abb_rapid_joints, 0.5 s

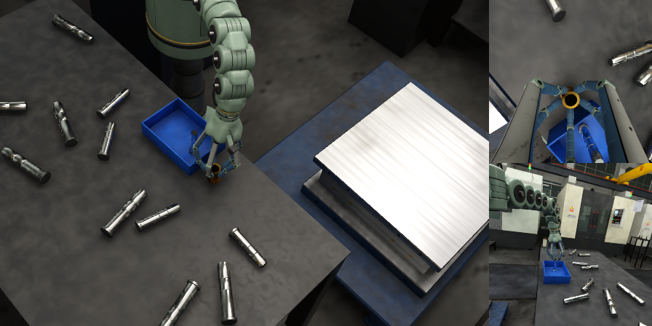R joints 51 28 -12 1 -7 27 151, 583 -416 49, 7 -22 -97, -100 -7 -5, 32, tips 0 -20 192, 20 -6 191, 13 18 192, -14 20 191, -22 -7 191. Torso joints 371. Camera 1151 -1016 1330, -34 44 -83, 70 71 9
MoveAbsJ [50.9,28.1,-12.5,1.3,-7.2,26.9,150.8], vmax, fine, tool0;
g_MoveTo 31.8;
Set_thumb [0.0,-20.0,191.6];
Set_index [19.6,-6.4,191.1];
Set_middle [13.0,17.9,191.6];
Set_ring [-14.2,19.6,191.0];
Set_little [-21.9,-7.1,191.3];
Set_torso [371.2];

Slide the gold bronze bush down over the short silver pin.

MoveAbsJ [49.9,27.1,-10.7,-1.4,-5.1,31.7,146.8], vmax, fine, tool0;
g_MoveTo 16.9;
Set_thumb [0.0,-6.9,186.7];
Set_index [4.3,-1.3,184.9];
Set_middle [1.9,2.8,184.5];
Set_ring [-4.2,5.6,185.0];
Set_little [-4.8,-2.1,185.3];
Set_torso [372.1];
